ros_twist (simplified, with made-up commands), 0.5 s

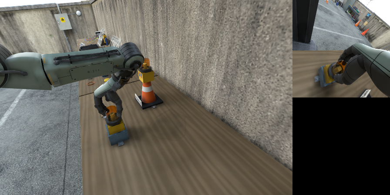R 627 240 146, 0 0 -100, -83 55 0, 47, tips 19 19 149, 31 85 150, 8 85 150, -13 49 78. Base. Camera 699 -263 503, 14 83 -53, 97 -22 -9

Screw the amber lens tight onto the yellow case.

twist: {linear: {x: 0.000, y: 0.002, z: 0.000}, angular: {x: 0.00, y: 0.00, z: -1.11}}
gripper: {position: 0.031}
thumb: {thumb_x: 0.001, thumb_y: 0.006, thumb_z: 0.000}
index: {index_x: 0.000, index_y: -0.005, index_z: -0.002}
middle: {middle_x: 0.000, middle_y: -0.005, middle_z: -0.001}
ring: {ring_x: 0.000, ring_y: -0.001, ring_z: -0.007}
cmd_vel: {linear: {x: 0.000, y: 0.000}, angular: {z: 0.000}}
